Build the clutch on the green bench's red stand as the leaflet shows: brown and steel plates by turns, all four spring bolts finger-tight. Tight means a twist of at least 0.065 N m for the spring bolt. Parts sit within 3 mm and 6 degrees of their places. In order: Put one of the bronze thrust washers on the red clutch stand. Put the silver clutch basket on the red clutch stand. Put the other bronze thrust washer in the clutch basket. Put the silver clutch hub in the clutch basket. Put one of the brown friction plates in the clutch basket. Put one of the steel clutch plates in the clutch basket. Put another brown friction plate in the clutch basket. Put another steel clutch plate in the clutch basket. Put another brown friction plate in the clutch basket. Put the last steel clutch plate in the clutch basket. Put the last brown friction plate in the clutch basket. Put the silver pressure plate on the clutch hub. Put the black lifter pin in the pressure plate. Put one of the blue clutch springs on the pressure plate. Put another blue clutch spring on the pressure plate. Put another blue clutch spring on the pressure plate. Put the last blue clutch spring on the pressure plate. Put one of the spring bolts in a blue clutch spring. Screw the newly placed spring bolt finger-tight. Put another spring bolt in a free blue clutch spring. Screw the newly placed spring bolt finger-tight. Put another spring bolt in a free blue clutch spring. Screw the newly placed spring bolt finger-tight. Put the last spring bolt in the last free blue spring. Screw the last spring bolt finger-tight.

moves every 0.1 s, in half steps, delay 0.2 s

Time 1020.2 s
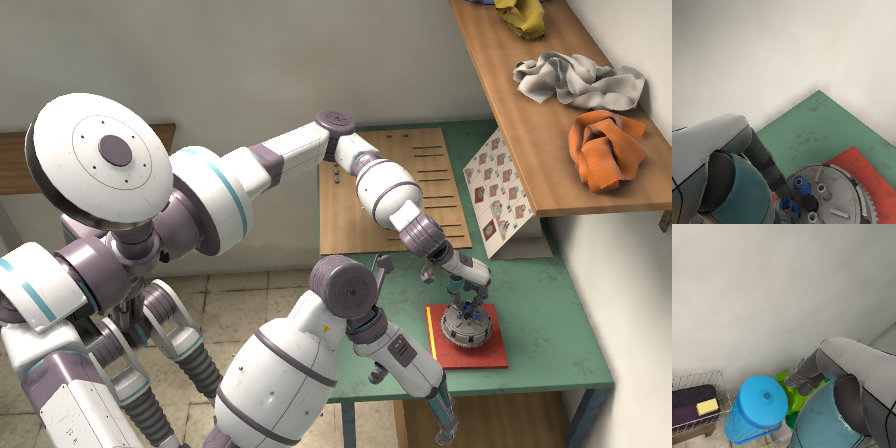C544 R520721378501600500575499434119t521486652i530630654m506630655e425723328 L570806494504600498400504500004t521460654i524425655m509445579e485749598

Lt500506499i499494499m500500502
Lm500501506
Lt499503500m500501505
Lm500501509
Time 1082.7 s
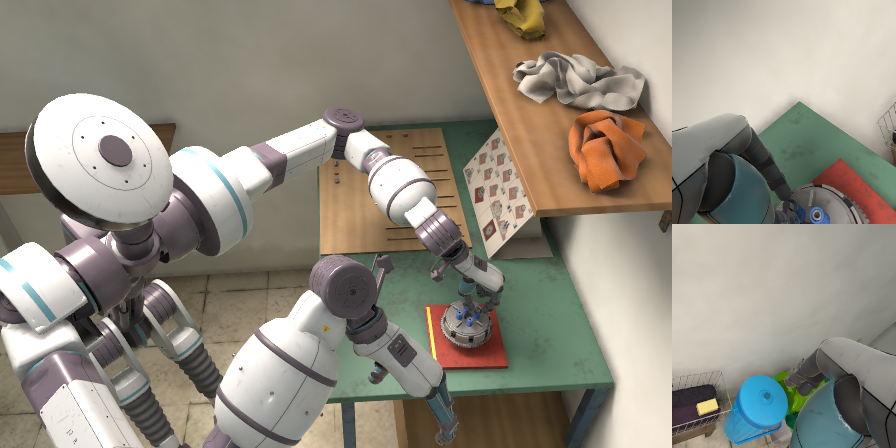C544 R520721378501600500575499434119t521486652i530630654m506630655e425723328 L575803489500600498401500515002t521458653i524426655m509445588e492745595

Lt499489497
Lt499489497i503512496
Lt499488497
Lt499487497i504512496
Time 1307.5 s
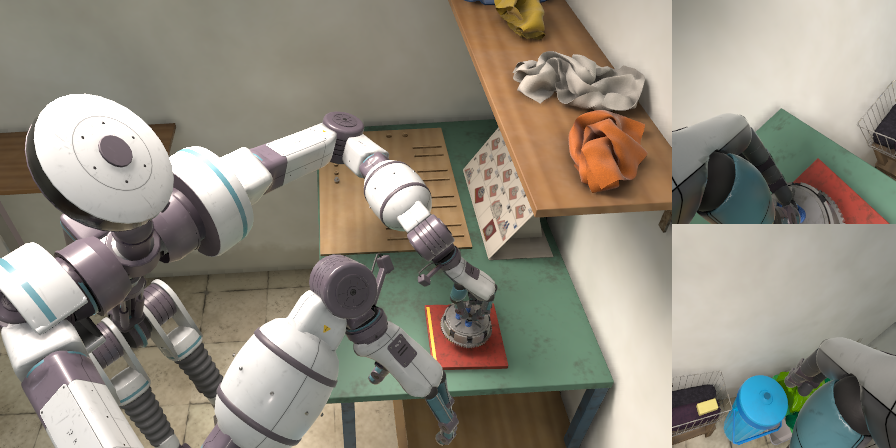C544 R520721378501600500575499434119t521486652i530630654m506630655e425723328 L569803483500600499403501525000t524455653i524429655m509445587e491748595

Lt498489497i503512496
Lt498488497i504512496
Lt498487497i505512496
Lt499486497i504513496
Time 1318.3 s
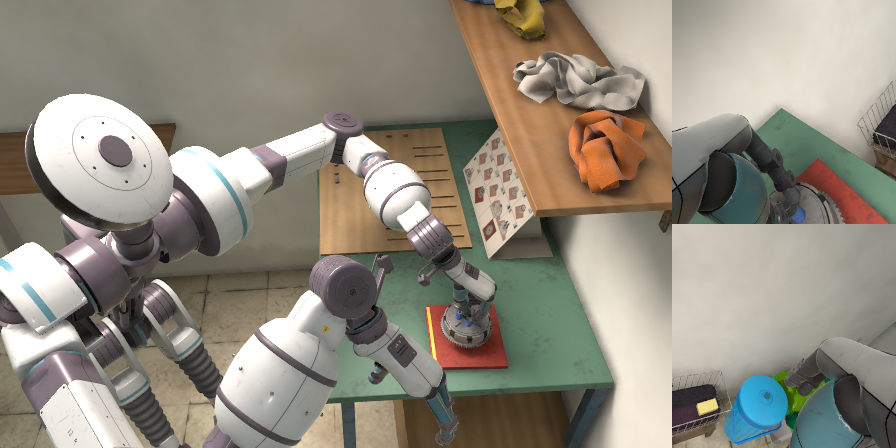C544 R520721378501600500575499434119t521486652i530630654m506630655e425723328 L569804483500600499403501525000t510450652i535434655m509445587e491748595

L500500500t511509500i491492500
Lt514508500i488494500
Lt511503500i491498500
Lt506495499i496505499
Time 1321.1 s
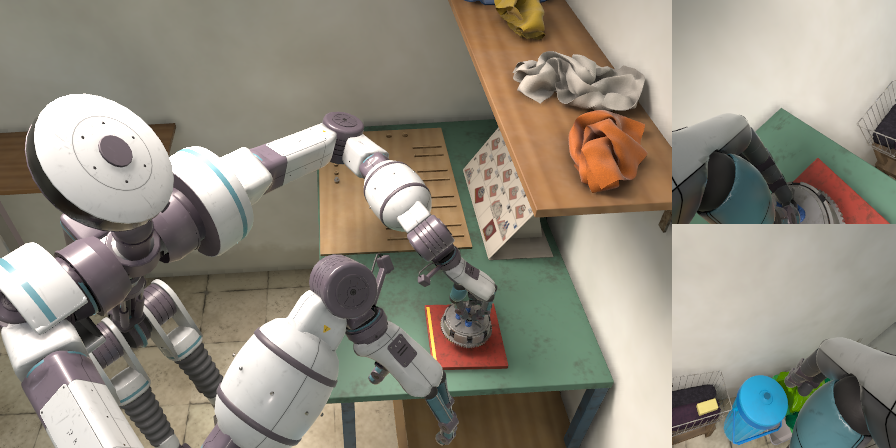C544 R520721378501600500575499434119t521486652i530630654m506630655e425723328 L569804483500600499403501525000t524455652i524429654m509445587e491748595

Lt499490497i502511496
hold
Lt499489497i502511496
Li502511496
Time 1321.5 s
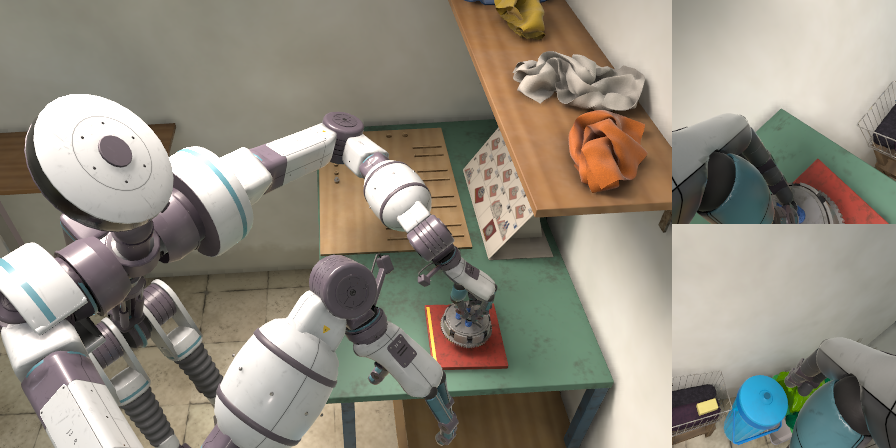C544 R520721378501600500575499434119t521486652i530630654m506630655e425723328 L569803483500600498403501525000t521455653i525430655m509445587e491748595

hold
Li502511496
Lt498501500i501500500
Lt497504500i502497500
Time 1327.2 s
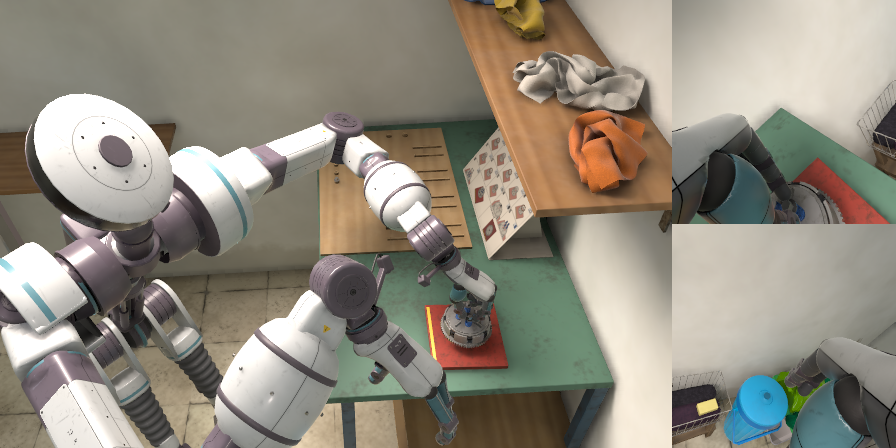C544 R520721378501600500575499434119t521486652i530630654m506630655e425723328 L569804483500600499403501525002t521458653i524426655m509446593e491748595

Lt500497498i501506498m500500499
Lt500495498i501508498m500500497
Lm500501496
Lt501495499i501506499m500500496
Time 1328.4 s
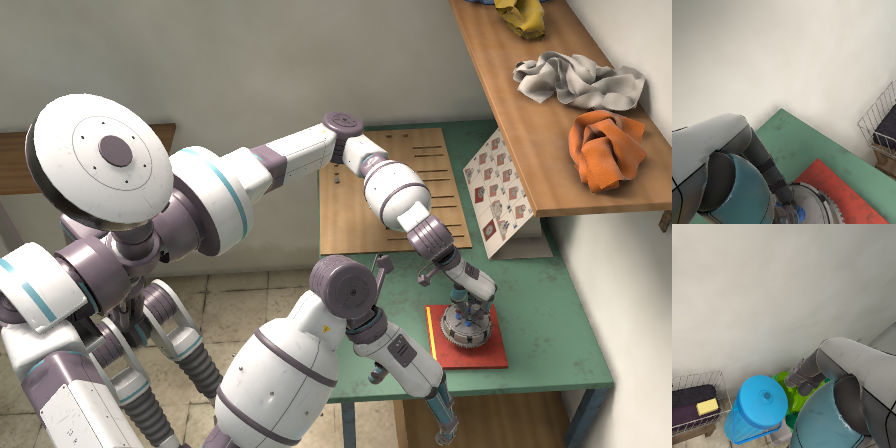C544 R520721378501600500575499434119t521486652i530630654m506630655e425723328 L569804483500600499403501525000t521455653i524429655m509446582e491748595

hold
hold
hold
Li501508498m500500501
Lt500502500i501498500m500500502
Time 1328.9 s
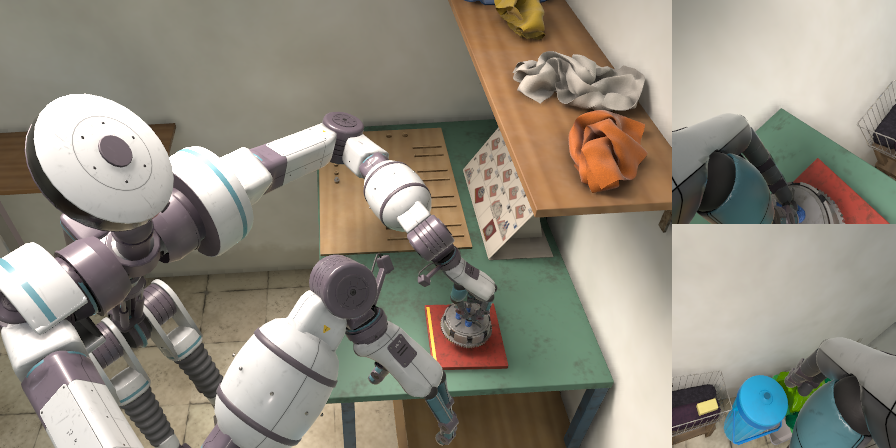C544 R520721378501600500575499434119t521486652i530630654m506630655e425723328 L569804483500600499403501525000t521455653i524429655m509445579e491748595

Lt500505500i501495500m500500503
Li500496500m500500504
hold
Lt501501500i499499500m500500503
hold
Lt501497499i500503499m500500502
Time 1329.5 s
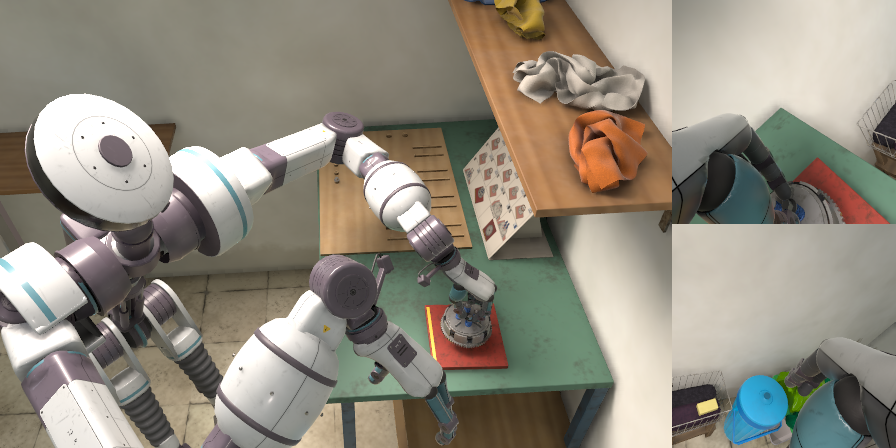C544 R520721378501600500575499434119t521486652i530630654m506630655e425723328 L569804483500600499403501525004t521460653i524424655m509445584e491748595

Lt501491499i501508499
Lt502487498i502513498m500500502
Lt499488498i502514497
hold
Lt498489497
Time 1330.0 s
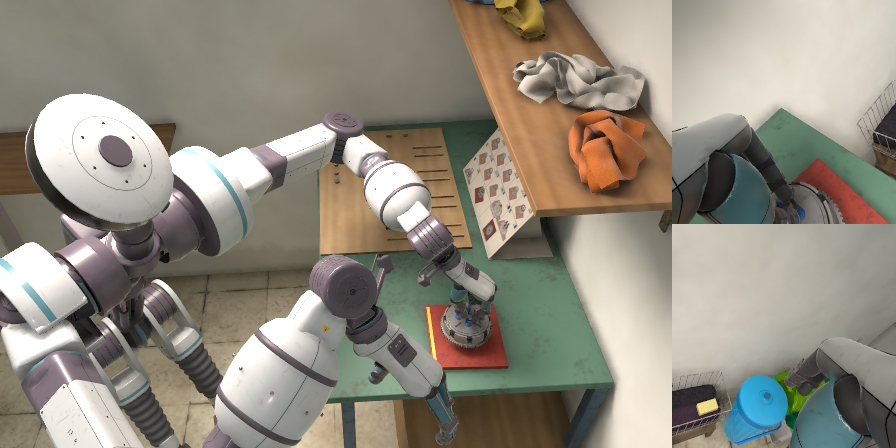C544 R520721378501600500575499434119t521486652i530630654m506630655e425723328 L569804483500600499403501525000t522455653i525428655m509445586e491748595

Lt498488497i503512496
Lt498487497i504512496
Lt498487497m500500501
Lt499486497i503513496
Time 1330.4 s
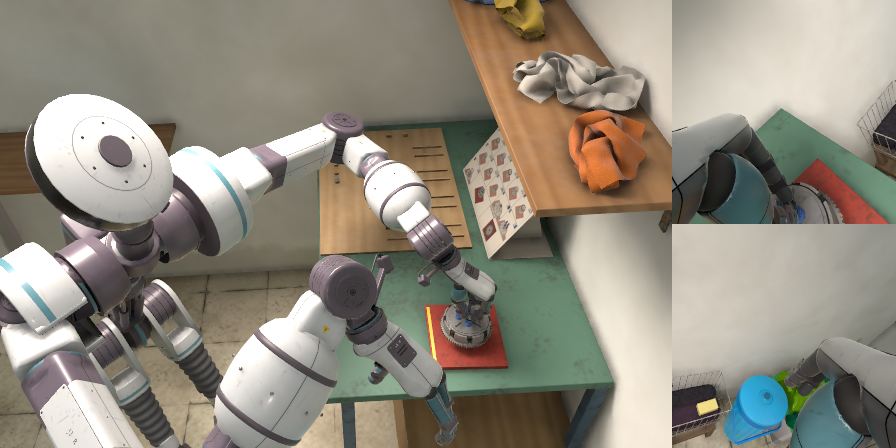C544 R520721378501600500575499434119t521486652i530630654m506630655e425723328 L569804483500600499403501525000t520454653i526429655m509445587e491748595

Li502513496
Lt501487497
Lt497497500i503503500
Lt495499500i504501500
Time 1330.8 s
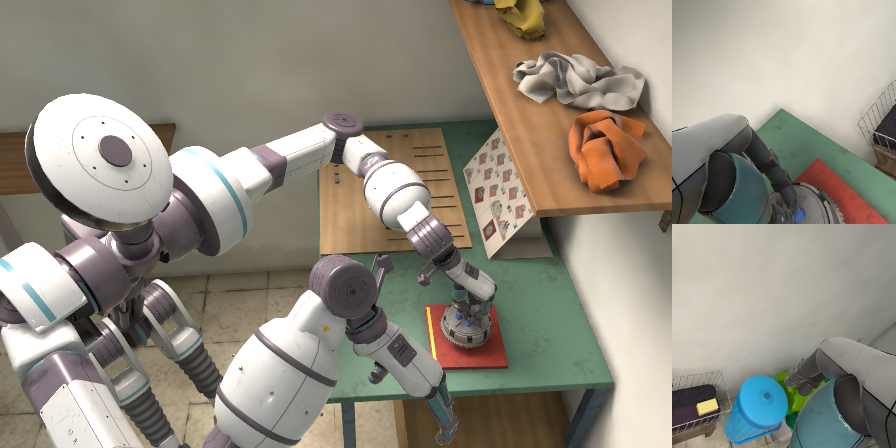C544 R520721378501600500575499434119t521486652i530630654m506630655e425723328 L569804483500600499403501525000t515452653i530431655m509445588e491748595

Lt494501500i505499500
Lt497503499i502497499
Lt503506500i497494500
Lt510508500i492493500
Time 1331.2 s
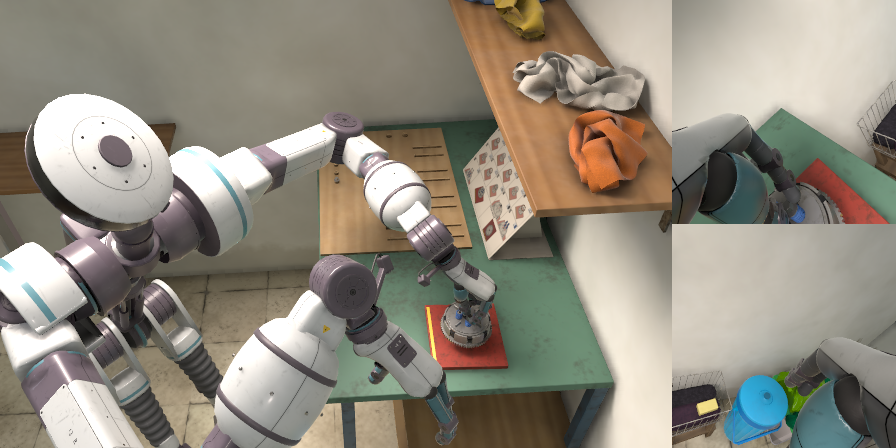C544 R520721378501600500575499434119t521486652i530630654m506630655e425723328 L569804483500600499403501525000t509450653i535433655m509445588e491748595

Lt513507500i489494500
Lt510503500i492498500
Lt505496499i496505499
Lt503489498i500511498
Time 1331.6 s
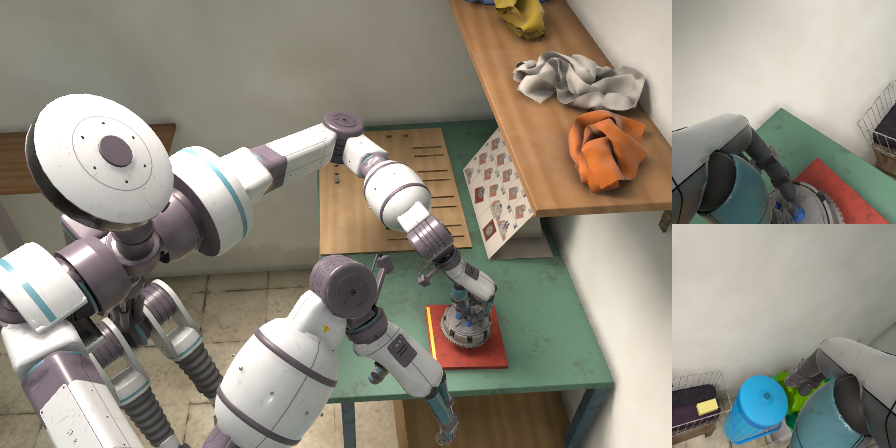C544 R520721378501600500575499434119t521486652i530630654m506630655e425723328 L569804483500600499403501525003t519458653i527425655m509445588e491748595

Lt502487497i502514497
Lt499489497
Lt498489497i502512497
Lt498488497i502512496
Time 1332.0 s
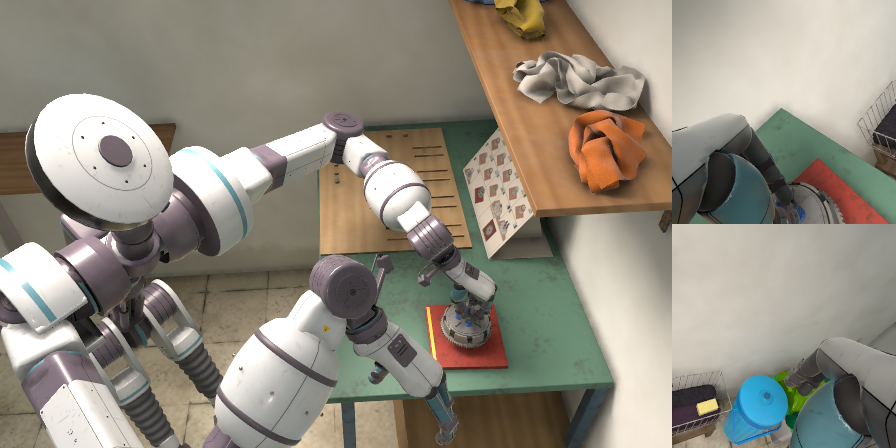C544 R520721378501600500575499434119t521486652i530630654m506630655e425723328 L569804483500600499403501525000t522455653i524429655m509445588e491748595

Li503512496
Lt499487497i504512496
Lt499486497i504512496
Li503512496
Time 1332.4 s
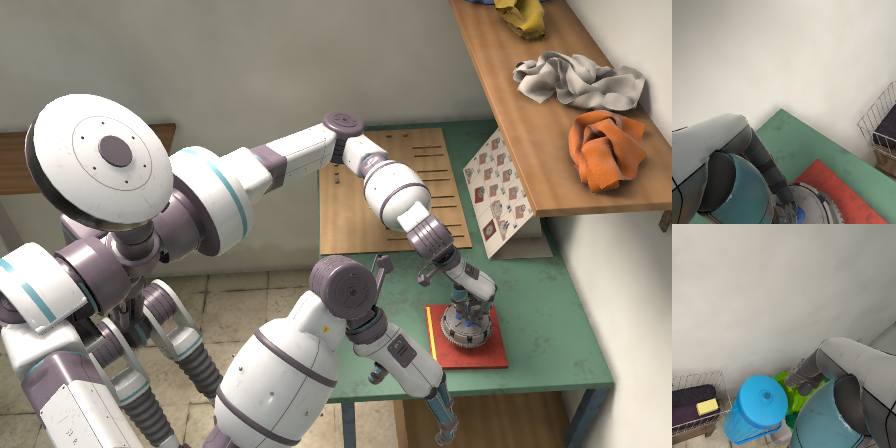C544 R520721378501600500575499434119t521486652i530630654m506630655e425723328 L569804483500600498403501525000t519454653i526430655m509445588e491748595

Lt501486497i502513496
hold
Lt496498500i503502500
Lt494501500i504499500
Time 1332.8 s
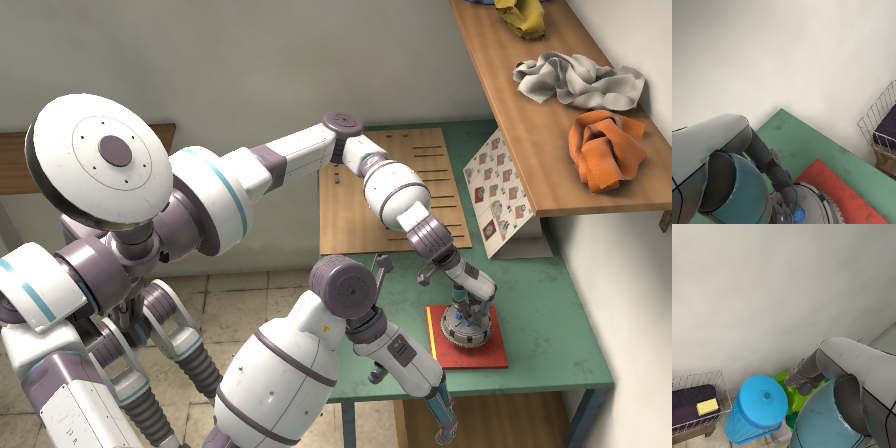C544 R520721378501600500575499434119t521486652i530630654m506630655e425723328 L569804483500600498403501525000t515451653i532432655m509445588e491748595

Lt495502500i503497500
Lt500505500i499495500
Lt507508500i494492500
Lt512508500i490493500
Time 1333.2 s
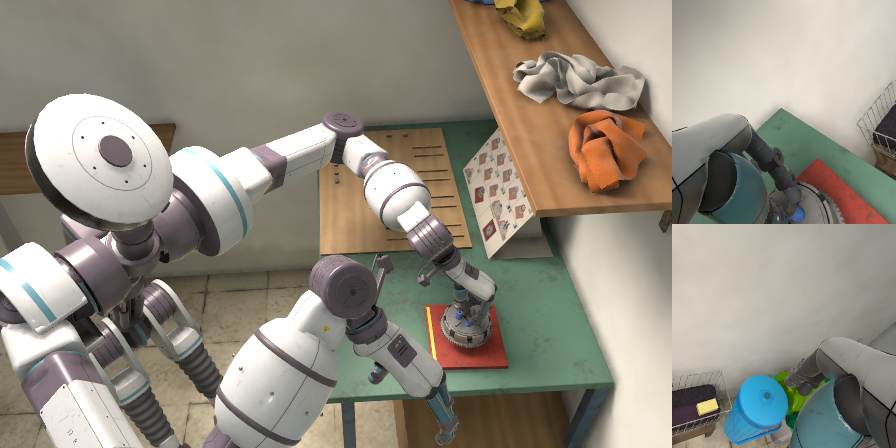C544 R520721378501600500575499434119t521486652i530630654m506630655e425723328 L569804483500600499403501525000t509451653i536433655m509445588e491748595

Lt511505500i490496500
Lt507499499i494502499
Lt504491498i499509498
Lt502487497i501513497
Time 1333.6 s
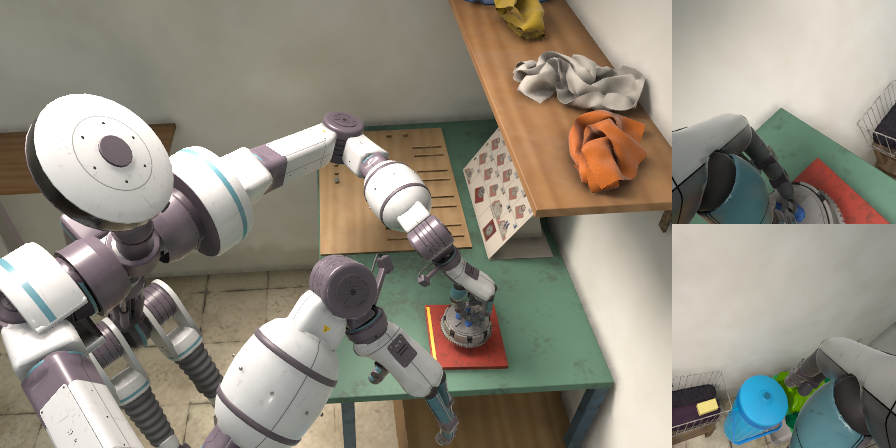C544 R520721378501600500575499434119t521486652i530630654m506630655e425723328 L569804483500600499403501525003t519459653i526425655m509445588e491748595

Lt499488497i502513497
hold
Lt498489497
Lt499488497i503512496
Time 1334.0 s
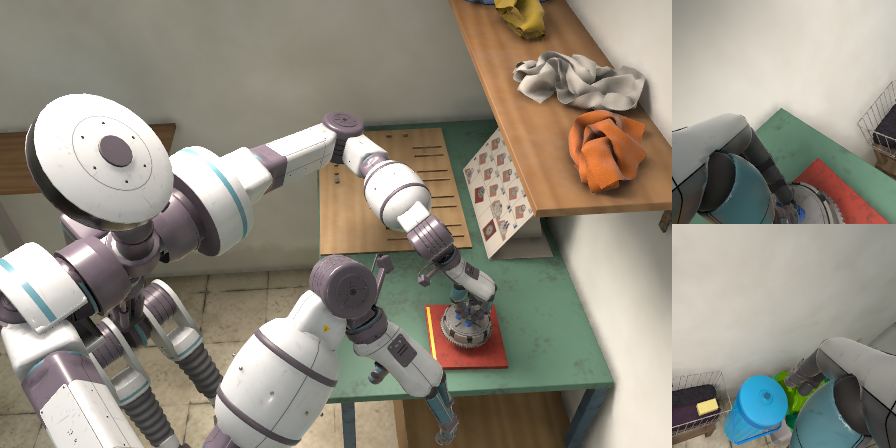C544 R520721378501600500575499434119t521486652i530630654m506630655e425723328 L569804483500600499403501525000t522455652i524429654m509445588e491748595

Lt499487497i504512496
Lt499487498i504512497
Lt499486498i503513497
Li502513497
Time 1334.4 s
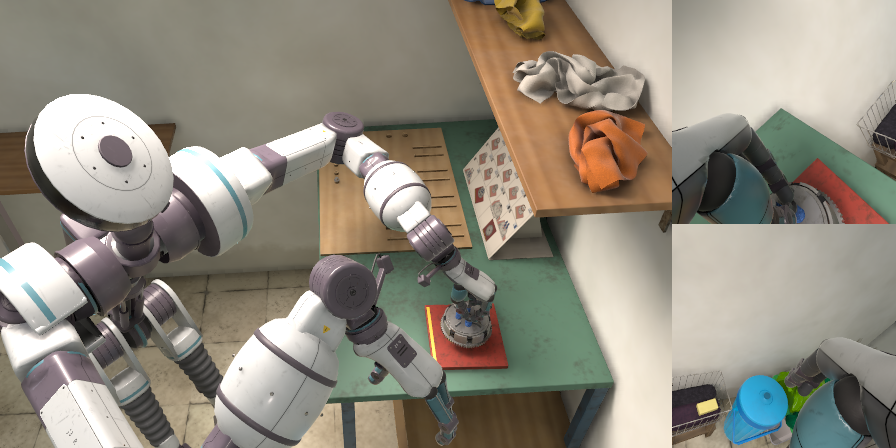C544 R520721378501600500575499434119t521486652i530630654m506630655e425723328 L569804483500600499403501525000t519454653i527430655m509445588e491748595

Lt501487497
Lt497497499i503503499
Lt495500499i505500499
Lt495501500i505499500
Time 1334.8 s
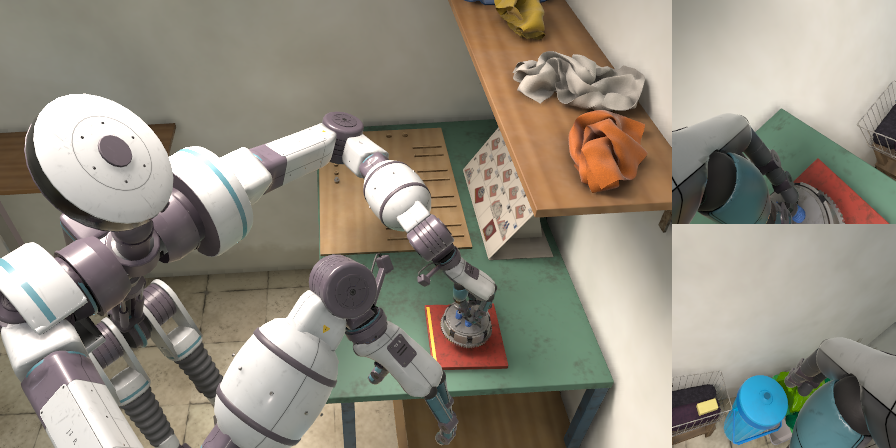C544 R520721378501600500575499434119t521486652i530630654m506630655e425723328 L569803483500600498403501525000t514451653i532433655m509445588e491748595

Lt498504500i501496500
Lt504507500i495493500
Lt510508500i490492500
Lt512507500i489494500
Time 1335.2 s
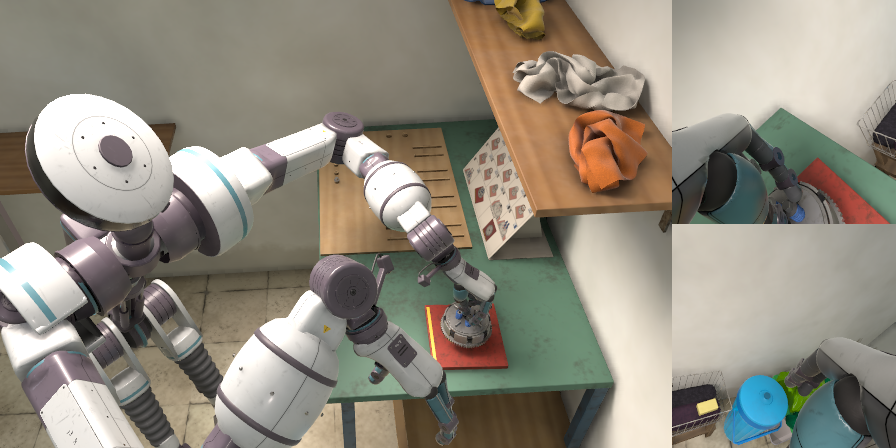C544 R520721378501600500575499434119t521486652i530630654m506630655e425723328 L569804483500600499403501525000t508452653i537432655m509445588e491748595

Lt509502500i493500500
Lt505494499i497507499
Lt503488497i501512497
Lt502487497i502513497
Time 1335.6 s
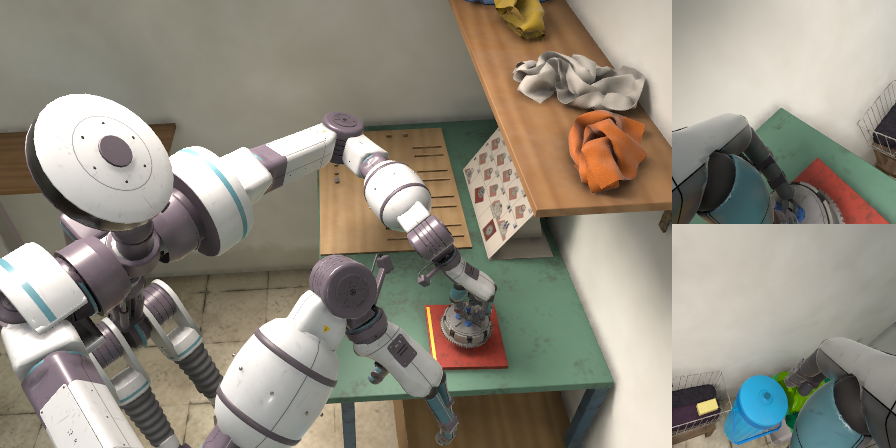C544 R520721378501600500575499434119t521486652i530630654m506630655e425723328 L569804483500600499403501525004t520459653i525425655m509445588e491748595

Lt499489497i502512496
Lt498489497
Lt498488497i503512496
hold
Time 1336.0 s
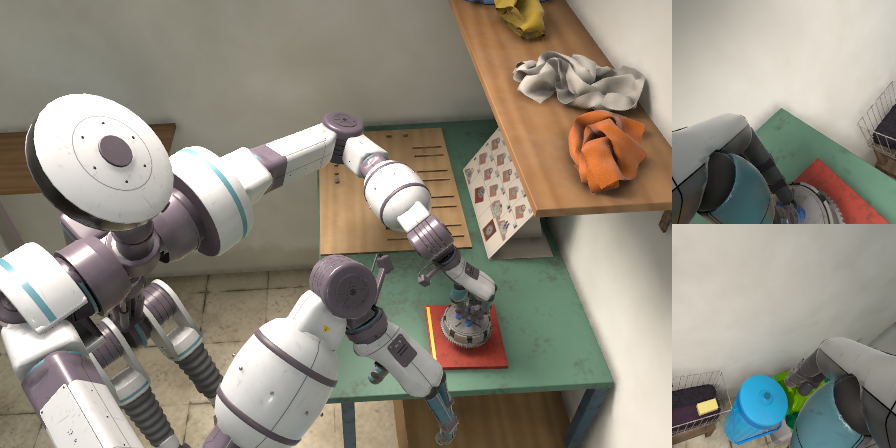C544 R520721378501600500575499434119t521486652i530630654m506630655e425723328 L569804483500600499403501525000t521455653i524429655m509445588e491748595

Lt499487497i504512496
Lt499486498i504512497
Li503513497
Lt501486498i502513497
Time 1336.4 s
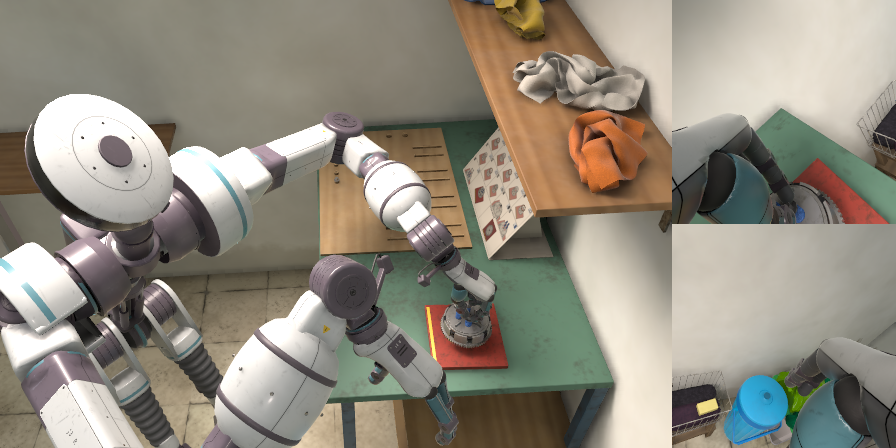C544 R520721378501600500575499434119t521486652i530630654m506630655e425723328 L569804483500600499403501525000t518454653i527430655m509445588e491748595

hold
Lt495499499i503501499
Lt494501499i504498499
Lt496503499
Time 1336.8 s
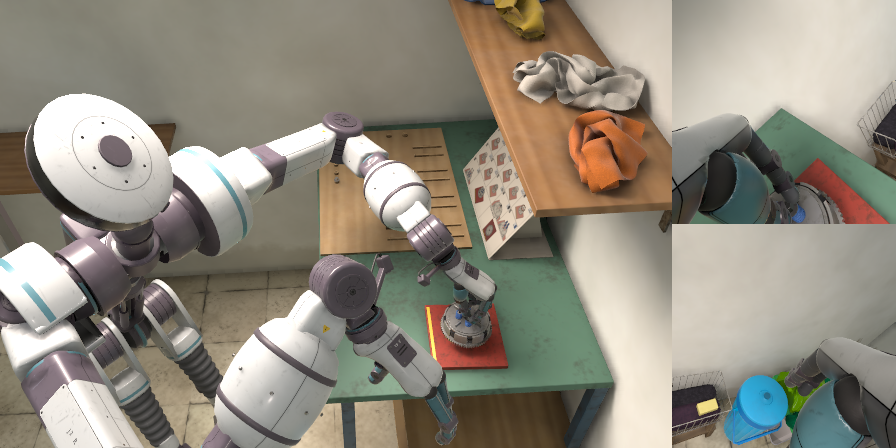C544 R520721378501600500575499434119t521486652i530630654m506630655e425723328 L569803483500600499403501525000t513450654i533434655m509445588e491748595

L500502500t502506500i499494500
Lt508508500i492493500
Lt512508500i488493500
Lt510504500i490497500
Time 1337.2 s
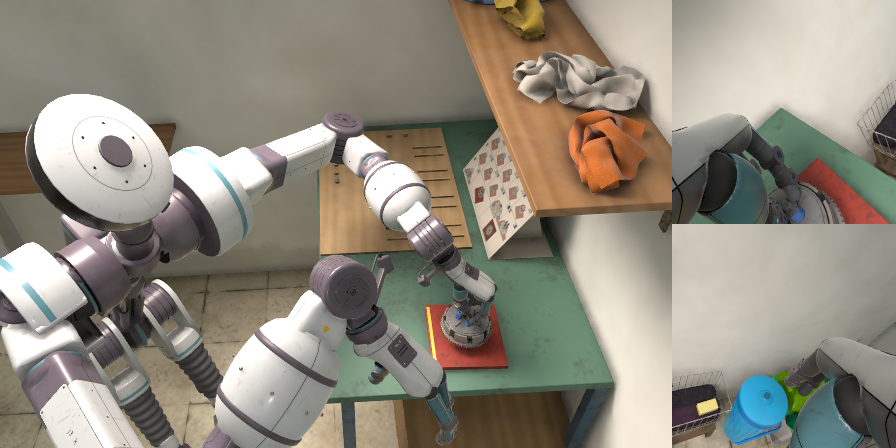C544 R520721378501600500575499434119t521486652i530630654m506630655e425723328 L569804483500600499403501525000t509452653i536431654m509445588e491748595

Lt507498499i496503499
Lt503490498i500510498
Lt502487497i502514497
Lt499489498
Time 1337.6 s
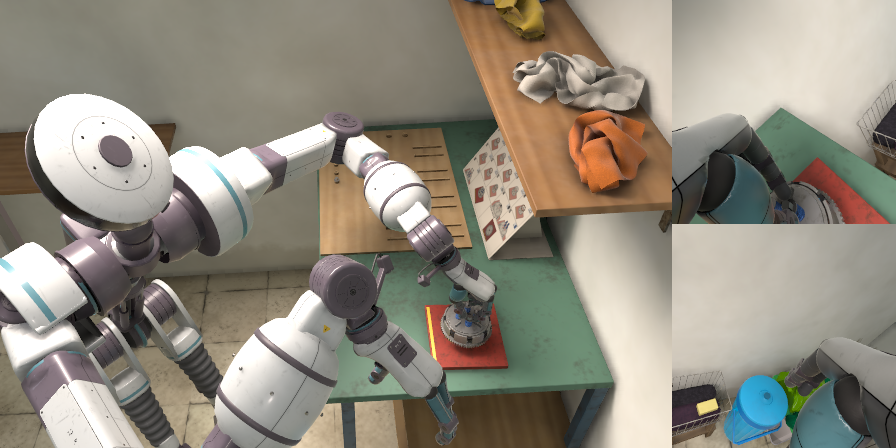C544 R520721378501600500575499434119t521486652i530630654m506630655e425723328 L569804483500600499403501525002t521458653i524425654m509445588e491748595

Li502512497
Lt498489497i503512497
Lt498488497
Lt498487497i504512496
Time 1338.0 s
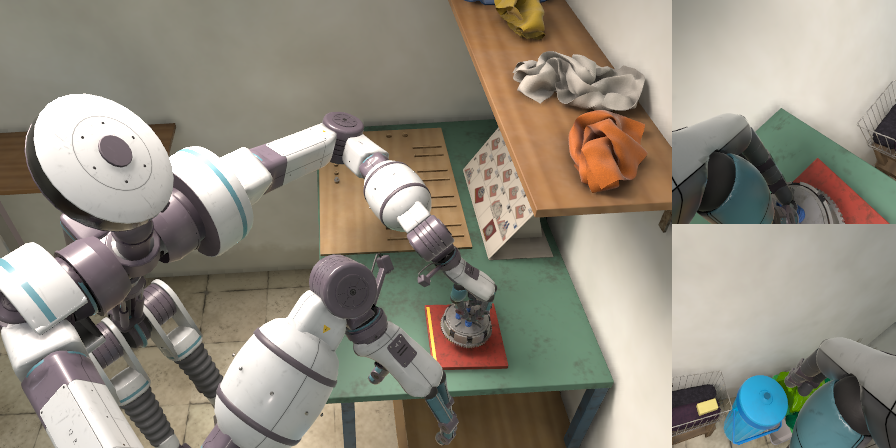C544 R520721378501600500575499434119t521486652i530630654m506630655e425723328 L569804483500600499403501525000t521455653i524429655m509445588e491748595

Li504512496
Lt499486497i503513496
Li502513496
Lt502487498
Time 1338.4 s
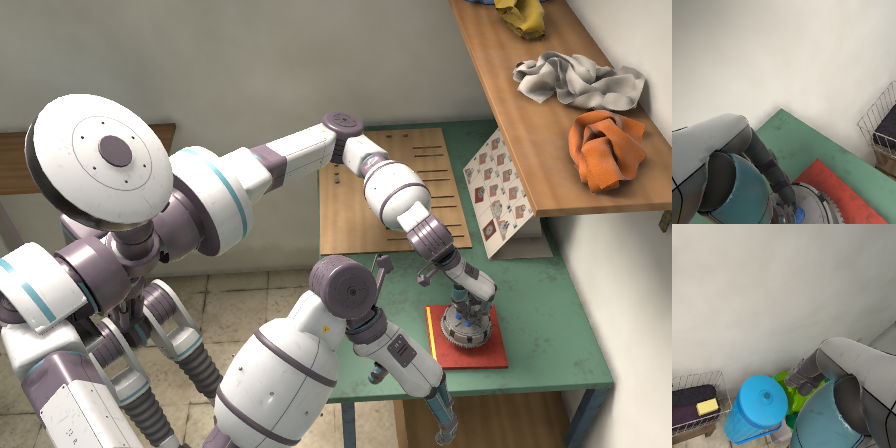C544 R520721378501600500575499434119t521486652i530630654m506630655e425723328 L569804483500600498403501525000t517453653i529431655m509445588e491748595

Lt496498500i502502500
Lt495501500i504499500
Lt495502500i504498500
Lt500505500i501495500
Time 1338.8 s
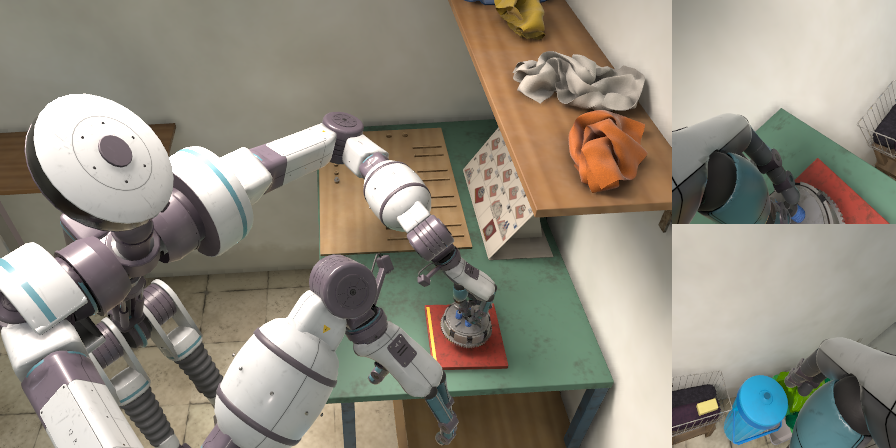C544 R520721378501600500575499434119t521486652i530630654m506630655e425723328 L569804483500600498403501525000t511450653i533434655m509445588e491748595

Lt506507500i495493500
Lt511508500i490493500
Lt511506500i489495500
Lt508501499i493501499
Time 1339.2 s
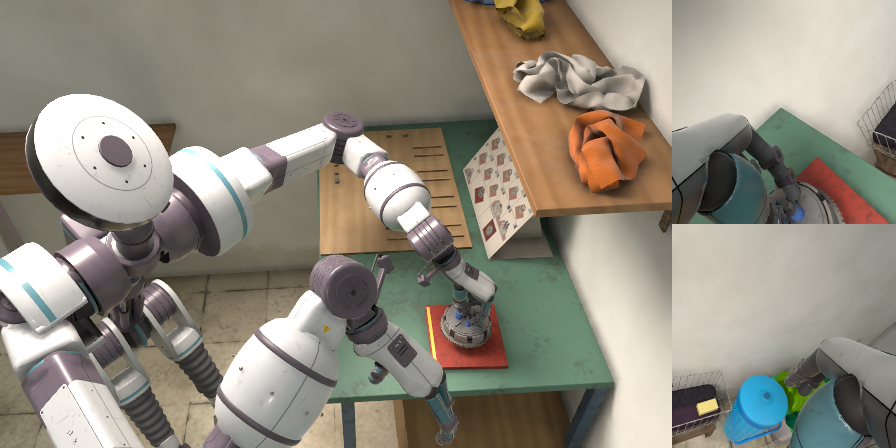C544 R520721378501600500575499434119t521486652i530630654m506630655e425723328 L569804483500600499403501525000t511454653i535429655m509445588e491748595

Lt504493498i498508498
Lt502487497i501513497
Lt499488498i502513498
Li502512497
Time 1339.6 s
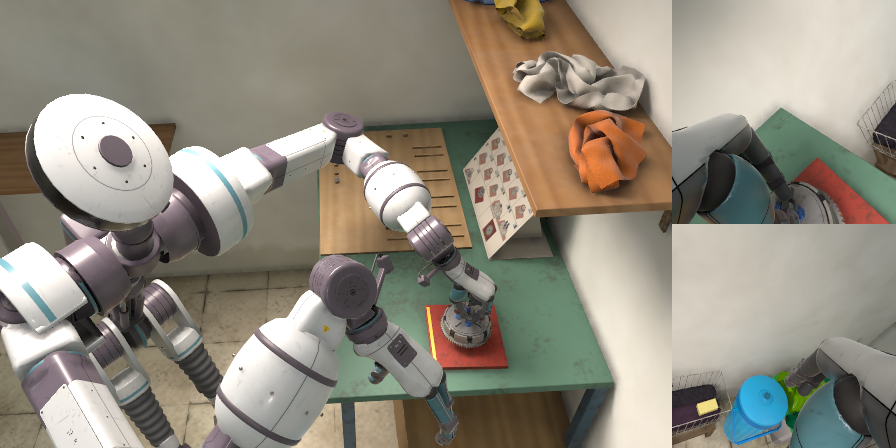C544 R520721378501600500575499434119t521486652i530630654m506630655e425723328 L569804483500600499403501525000t522457652i524427654m509445588e491748595

Lt498489497
Lt499488497i503512496
Lt499488497i504512496
Lt499487497i504512496
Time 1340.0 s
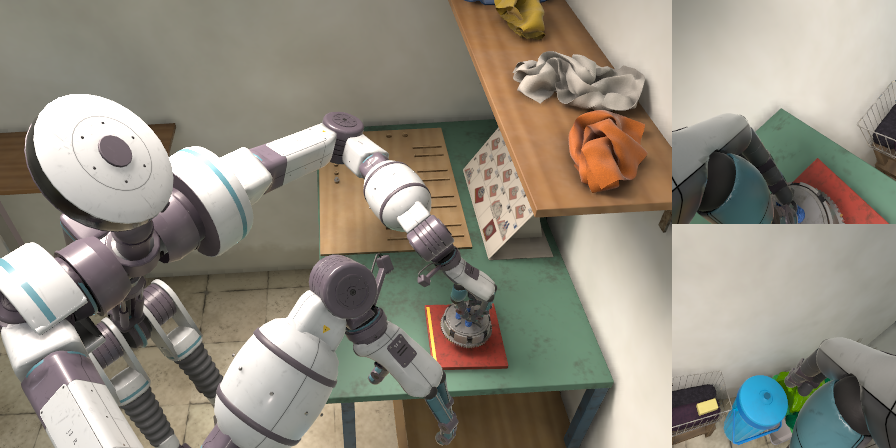C544 R520721378501600500575499434119t521486652i530630654m506630655e425723328 L569804483500600499403501525000t520454653i525430655m509445588e491748595

Lt499486497i503512496
Li502513496
Lt501487498
Lt497497500i503503500
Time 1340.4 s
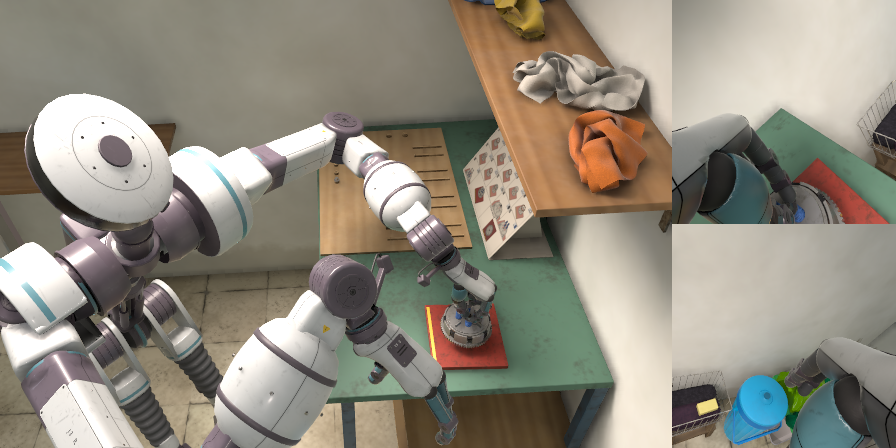C544 R520721378501600500575499434119t521486652i530630654m506630655e425723328 L569804483500600499403501525000t516452653i529431655m509445588e491748595

Lt495500500i504501500
Lt494501500i505499500
Lt497503500i502497500
Lt503506500i497494500
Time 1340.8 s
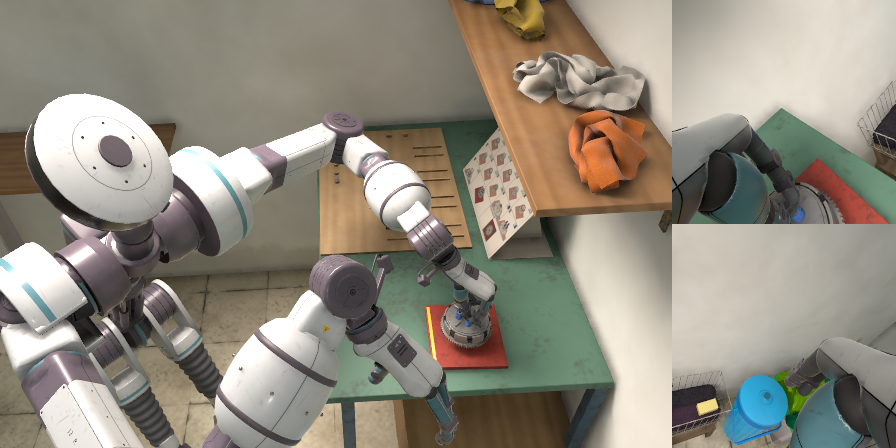C544 R520721378501600500575499434119t521486652i530630654m506630655e425723328 L569804483500600499403501525000t511450653i534433655m509445588e491748595

Lt510508500i492493500
Lt513507500i489494500
Lt510503499i492498499
Lt506497499i496505499
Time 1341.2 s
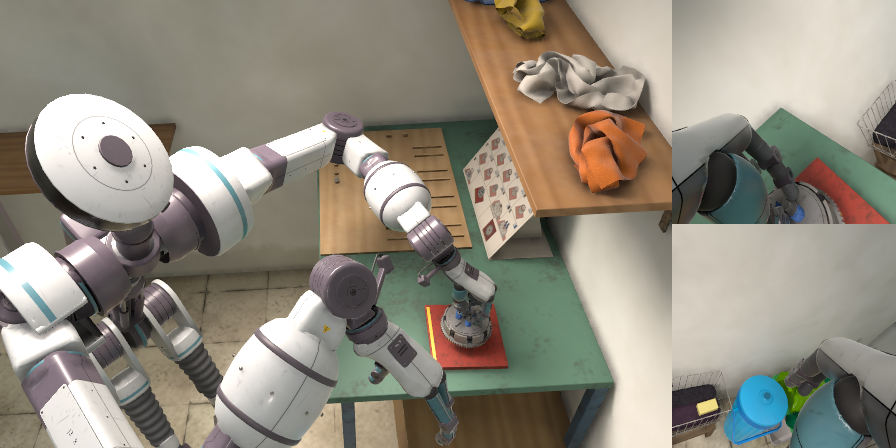C544 R520721378501600500575499434119t521486652i530630654m506630655e425723328 L569804483500600499403501525000t512455653i532428655m509445588e491748595

Lt503489498i500511498
Lt502487497i502513497
Lt499489497i502512497
Lt498489497i502512497
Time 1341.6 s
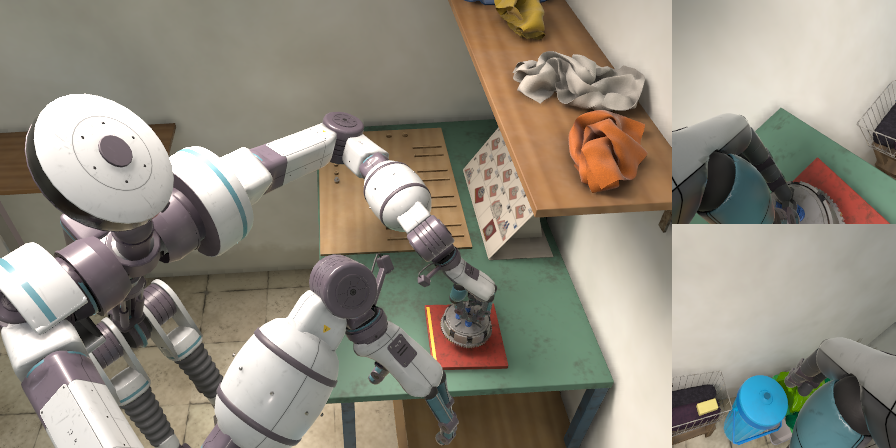C544 R520721378501600500575499434119t521486652i530630654m506630655e425723328 L569804483500600499403501525000t522456653i524428655m509445588e491748595

Lt498489497i502512496
Lt498488497i503512496
Lt499487497i504512496
Lt499486497i504512496
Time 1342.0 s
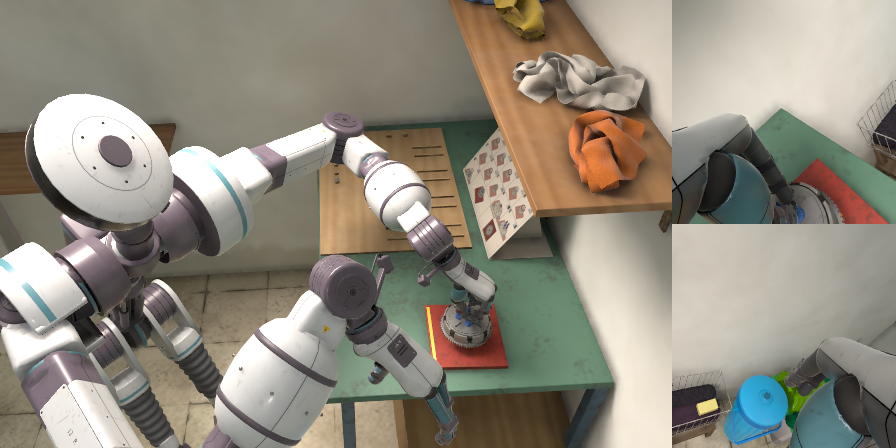C544 R520721378501600500575499434119t521486652i530630654m506630655e425723328 L569804483500600498403501525000t519454653i525430655m509445588e491748595

Li503513496
Lt501486498
hold
Lt496499500i503502500
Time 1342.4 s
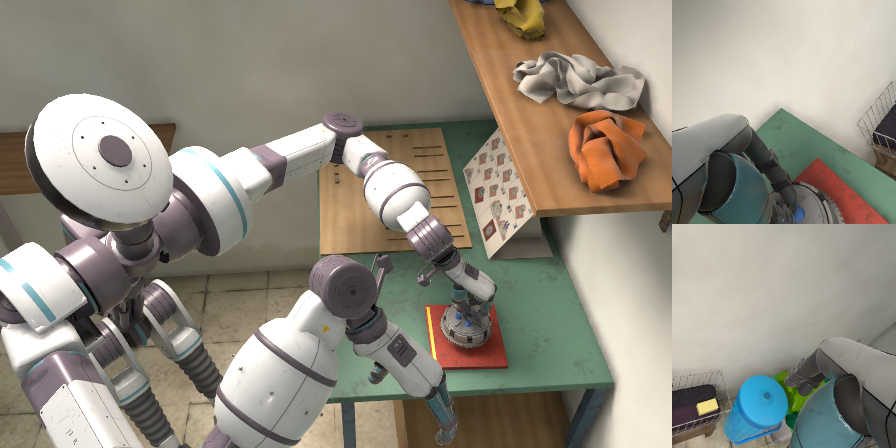C544 R520721378501600500575499434119t521486652i530630654m506630655e425723328 L569804483500600499403501525000t515452653i530431655m509445588e491748595

Lt494501499i505500500
Lt495502500i504499500
Lt500505500i500495500
Lt507508500i494493500
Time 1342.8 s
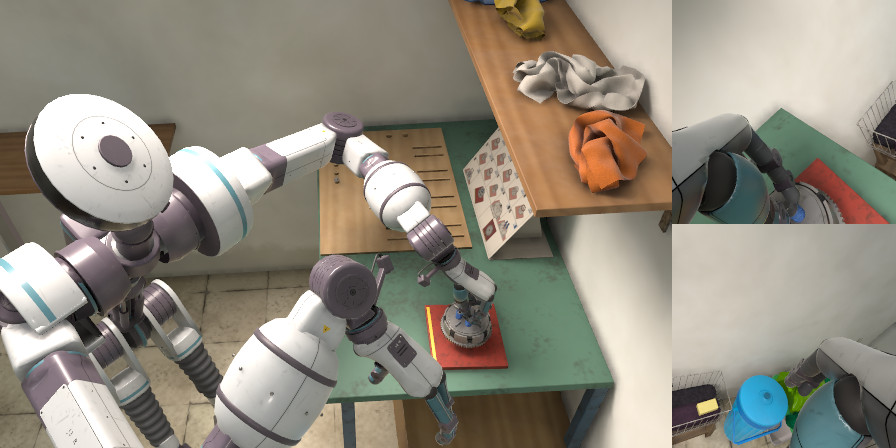C544 R520721378501600500575499434119t521486652i530630654m506630655e425723328 L569804483500600499403501525000t511450653i534433655m509445588e491748595

Lt512508500i489493500
Lt511505500i490496500
Lt507499499i494502499
Lt504492498i499509498
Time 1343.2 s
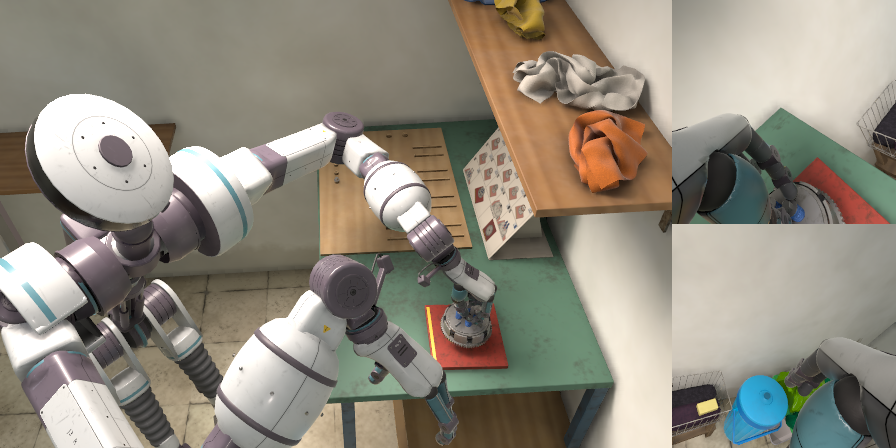C544 R520721378501600500575499434119t521486652i530630654m506630655e425723328 L569804483500600499403501525001t517457653i528426655m509445588e491748595

Lt502487497i501513497
Lt499488497i502513497
hold
L500502500i503512496
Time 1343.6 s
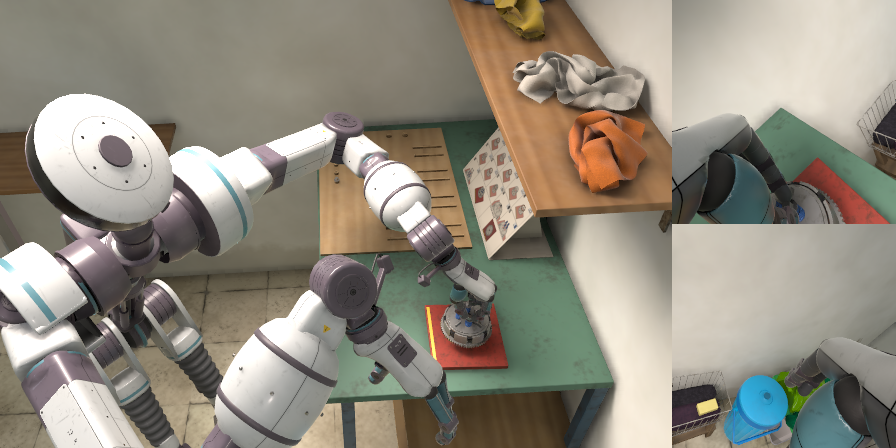C544 R520721378501600500575499434119t521486652i530630654m506630655e425723328 L569804483500600499403501525000t522455652i524428654m509445588e491748595

Lt499488497
Lt499487497i504512496
Li504512497
Lt499486498
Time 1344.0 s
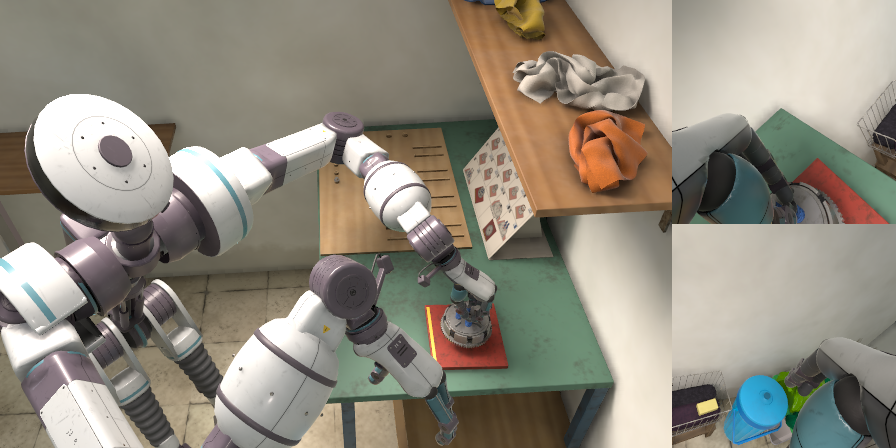C544 R520721378501600500575499434119t521486652i530630654m506630655e425723328 L569804483500600499403501525000t519454653i526430655m509445588e491748595

Li502513497
Lt501486498
Lt497498499i503502499
Lt495500499i504499499
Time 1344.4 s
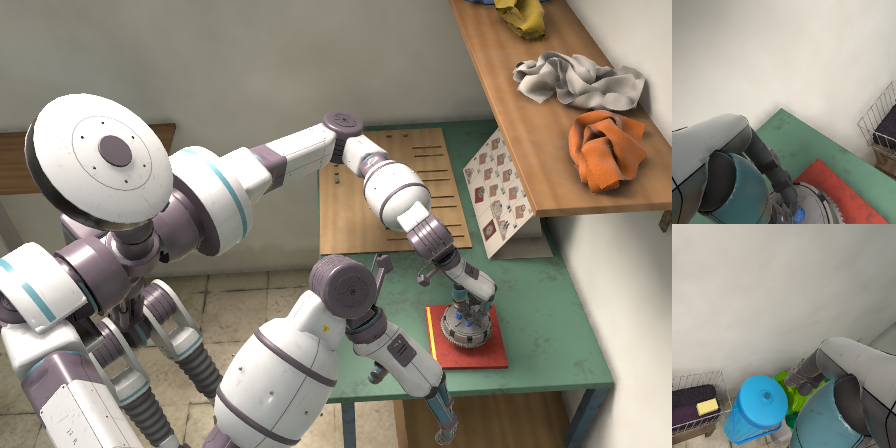C544 R520721378501600500575499434119t521486652i530630654m506630655e425723328 L569804483500600498403501525000t514451653i532433655m509445588e491748595

Lt495502500i504498500
Lt498504500i501496500
Lt505507500i496494500
Lt511508500i491493500
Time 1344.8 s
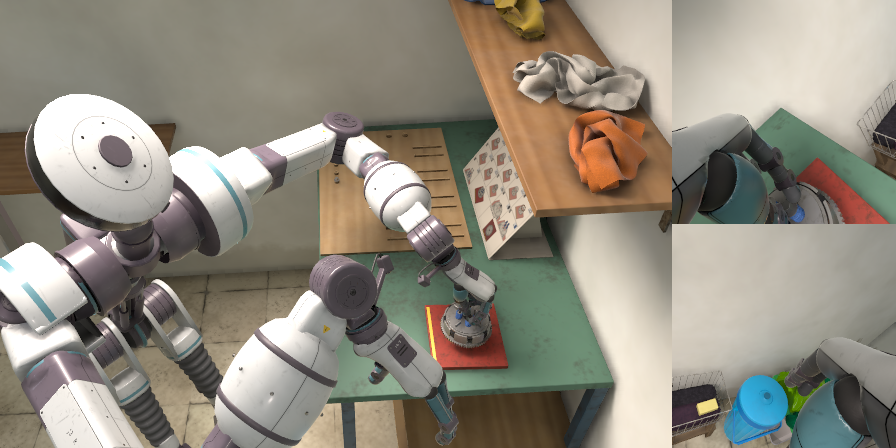C544 R520721378501600500575499434119t521486652i530630654m506630655e425723328 L569804483500600499403501525000t509451653i536433655m509445588e491748595

Lt512507500i489494500
Lt509502500i493499500
Lt505495499i497506499
Lt503488498i501512498
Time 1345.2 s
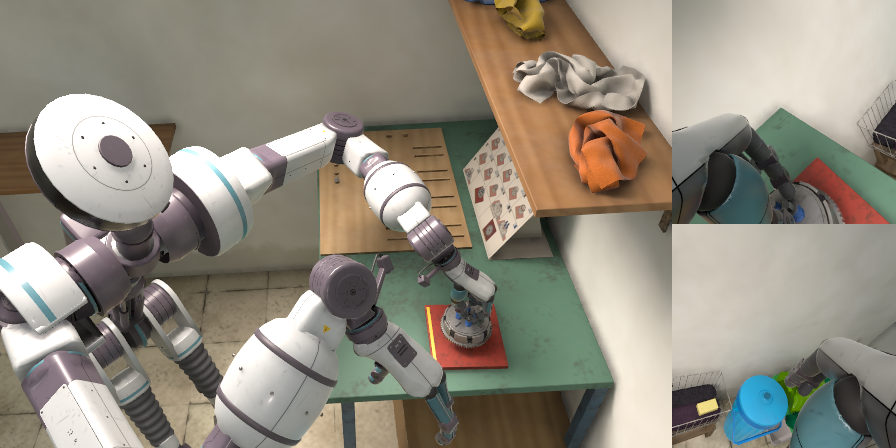C544 R520721378501600500575499434119t521486652i530630654m506630655e425723328 L569804483500600499403501525002t518458653i528425655m509445588e491748595

Lt501487497i501513497
Lt499489497i502512497
Lt498489497
Lt498488497i503512496
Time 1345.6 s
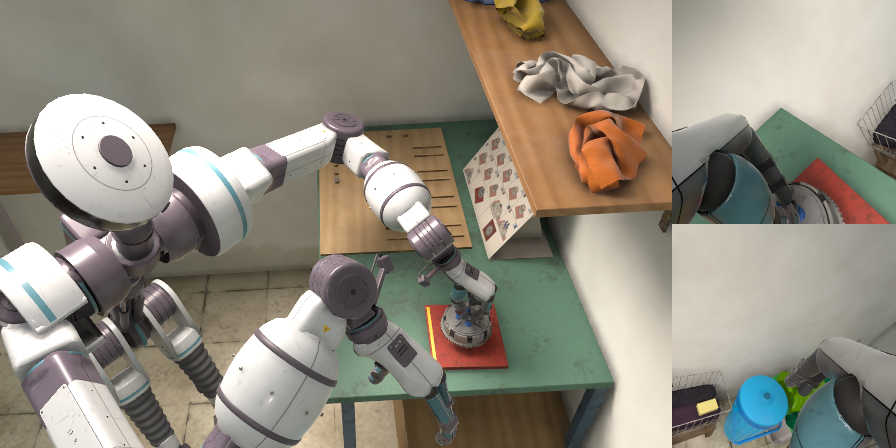C544 R520721378501600500575499434119t521486652i530630654m506630655e425723328 L569804483500600499403501525000t522455653i525429655m509445588e491748595

Lt498488497i503512496
Lt499487497i504512496
Lt499486497
Li503513496
